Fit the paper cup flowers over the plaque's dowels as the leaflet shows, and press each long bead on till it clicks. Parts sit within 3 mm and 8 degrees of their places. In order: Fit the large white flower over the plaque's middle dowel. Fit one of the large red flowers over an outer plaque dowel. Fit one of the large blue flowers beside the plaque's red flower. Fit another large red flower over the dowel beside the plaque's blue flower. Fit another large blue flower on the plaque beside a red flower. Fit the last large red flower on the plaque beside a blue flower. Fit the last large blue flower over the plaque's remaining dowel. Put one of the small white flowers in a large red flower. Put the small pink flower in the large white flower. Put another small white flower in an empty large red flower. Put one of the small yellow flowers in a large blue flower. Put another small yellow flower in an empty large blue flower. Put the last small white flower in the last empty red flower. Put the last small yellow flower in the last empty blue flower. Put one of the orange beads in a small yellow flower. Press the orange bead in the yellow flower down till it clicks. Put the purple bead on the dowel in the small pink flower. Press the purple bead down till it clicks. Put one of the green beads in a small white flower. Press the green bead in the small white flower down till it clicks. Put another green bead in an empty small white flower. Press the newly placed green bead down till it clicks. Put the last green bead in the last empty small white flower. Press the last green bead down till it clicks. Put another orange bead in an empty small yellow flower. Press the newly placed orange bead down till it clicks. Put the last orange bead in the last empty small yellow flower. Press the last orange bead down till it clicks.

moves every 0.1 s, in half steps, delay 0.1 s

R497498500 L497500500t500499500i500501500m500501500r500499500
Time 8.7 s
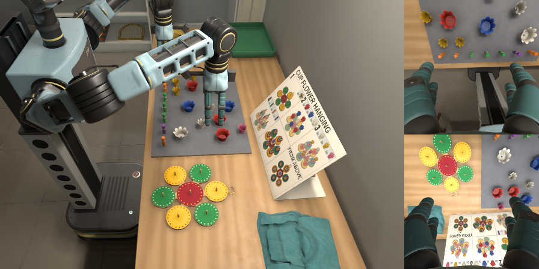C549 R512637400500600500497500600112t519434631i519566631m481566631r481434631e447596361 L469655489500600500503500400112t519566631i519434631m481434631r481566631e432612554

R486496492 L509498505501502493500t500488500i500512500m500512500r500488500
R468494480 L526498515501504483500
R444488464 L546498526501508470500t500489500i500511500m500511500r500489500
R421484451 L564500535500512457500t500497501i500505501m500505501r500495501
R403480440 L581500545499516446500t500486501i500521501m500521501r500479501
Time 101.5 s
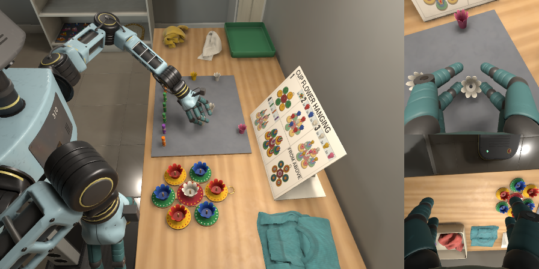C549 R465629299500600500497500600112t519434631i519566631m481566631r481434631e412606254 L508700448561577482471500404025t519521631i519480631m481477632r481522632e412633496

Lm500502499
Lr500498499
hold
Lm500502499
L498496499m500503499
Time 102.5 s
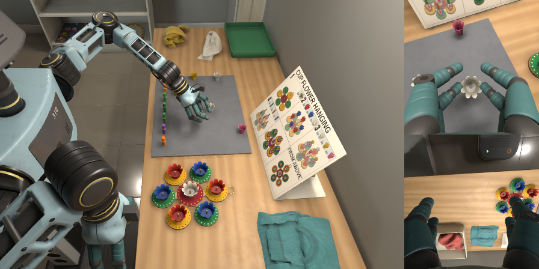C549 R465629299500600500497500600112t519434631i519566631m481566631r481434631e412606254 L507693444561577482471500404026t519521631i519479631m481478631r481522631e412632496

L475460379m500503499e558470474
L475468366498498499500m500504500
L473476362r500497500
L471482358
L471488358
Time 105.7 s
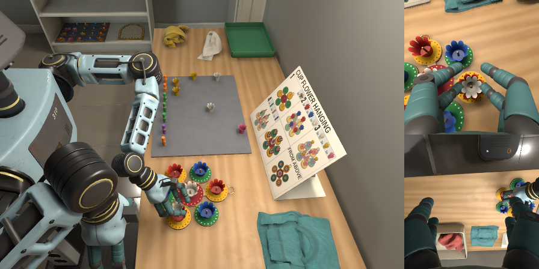C549 R465629299500600500497500600112t519434631i519566631m481566631r481434631e412605254 L489695347562576483474500403026t519521631i519479631m481479631r481521631e459630429

L500516503
L499522502
L499522502m500503499
L499520502
L499520502
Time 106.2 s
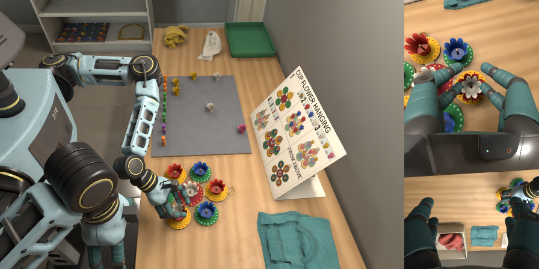C549 R465629299500600500497500600112t519434631i519566631m481566631r481434631e412605254 L489698347562576483474500403026t519521631i519479631m481479631r481521631e459632429

L499520502
L499520502
L499518502
L497514500
hold
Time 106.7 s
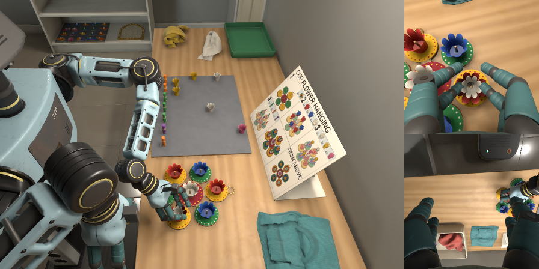C549 R465629299500600500497500600112t519434631i519566631m481566631r481434631e412605254 L490703347562576483474500403026t519521631i519479631m481479631r481521631e459634428

L496504502
L498502503
hold
hold
hold
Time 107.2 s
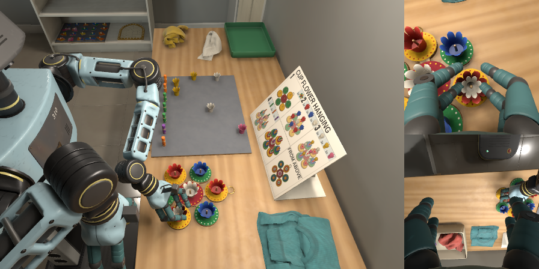C549 R465629299500600500497500600112t519434631i519566631m481566631r481434631e412605254 L489703347562576483474500403026t519521631i519479631m481479631r481521631e459635428

hold
L499496502t500504500i500496500m500498500r500501499
L499494502t500506500i500493501m500495500r500504500
L499488502t500509500i500491500m500490500r500509500
L499482504t500506500i500493500m500491500r500509500
L510464520m500494500
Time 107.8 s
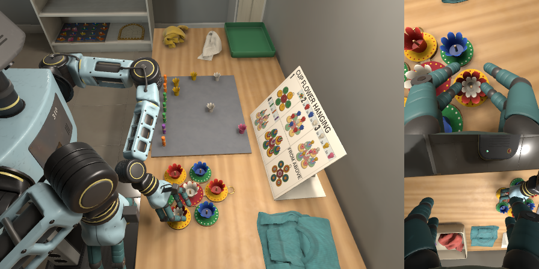C549 R465629299500600500497500600112t519434631i519566631m481566631r481434631e412605254 L490703347562576483474500403040t519528631i519472631m481473631r481526631e459634428

L524450541500498500500m500498500r500503500
L543446572
L559452597500496500500
L571462614
L575472622500496500500e477478601
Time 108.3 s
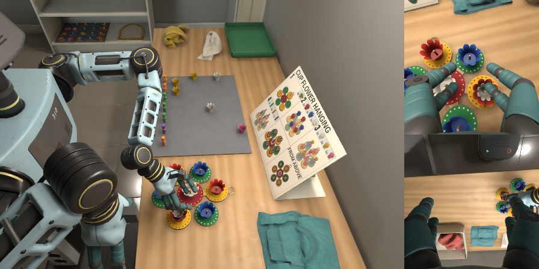C549 R465629299500600500497500600112t519434631i519566631m481566631r481434631e412605254 L497694358562576484475500403045t519530631i519470631m481469631r481530631e458628442

L577480626500496500500e471480599
L577484626500496500500
L579488627500494500500
L577492629
L579496630
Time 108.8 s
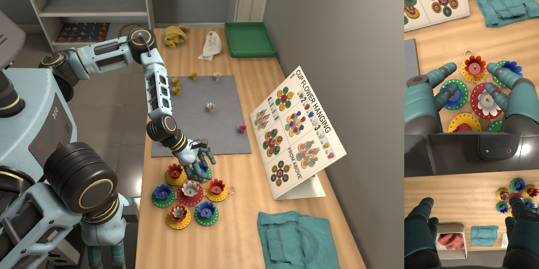C549 R465629299500600500497500600112t519434631i519566631m481566631r481434631e412606253 L513690383562577486478500403045t519530631i519470631m481469631r481530631e452626461

L579498630500496497500
L577502629e469502549
L577504629501494498500
L577504629
L579508627500496500500
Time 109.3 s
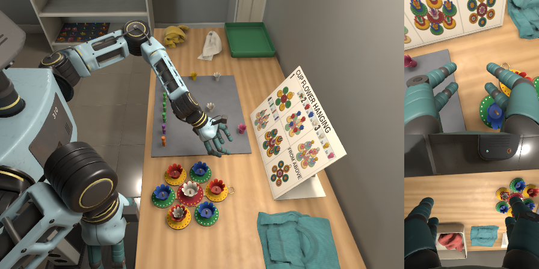C549 R465629299500600500497500600112t519434631i519566631m481566631r481434631e412606254 L529691408563577487480500402045t519530631i519470631m481469631r481530631e446627471

L579512627500496500500
L577516626
L572518619500496497500
L565522609500496497500
L551528588
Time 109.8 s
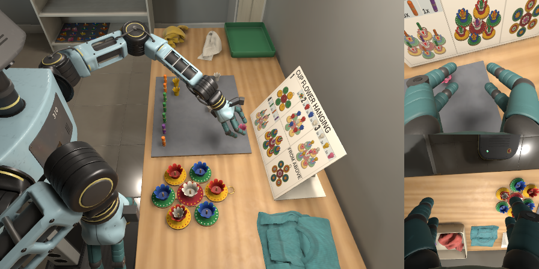C549 R465629299500600500497500600112t519434631i519566631m481566631r481434631e412606254 L544694432563577488482499402045t519530631i519470631m481469631r481530631e445631474

L538530565501496498500
L522524540
hold
hold
hold
